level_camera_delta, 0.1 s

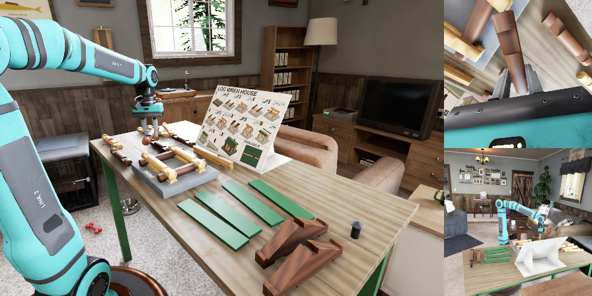R -293 296 923, -1 100 0, -100 -1 -3, 28. Camera 405, -1 37 93, 100 2 0

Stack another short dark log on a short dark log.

R514495480500523500497
